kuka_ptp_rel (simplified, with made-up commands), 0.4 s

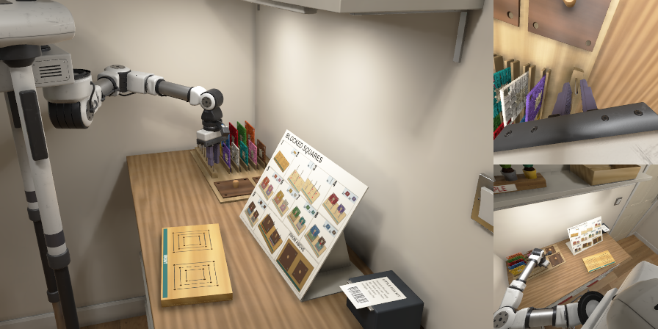R joints -56 92 97 113 91 83 18, 696 3 68, 0 0 -100, -96 -27 0, 18. Torso joints 645. Base. Camera -34 -1385 702, 49 78 -38, 85 -53 0

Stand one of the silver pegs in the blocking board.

PTP_REL {A1 -0.08, A2 0.14, A3 -0.18, A4 0.17, A5 -0.18, A6 0.11, A7 -0.07}
GRIP(0.0)
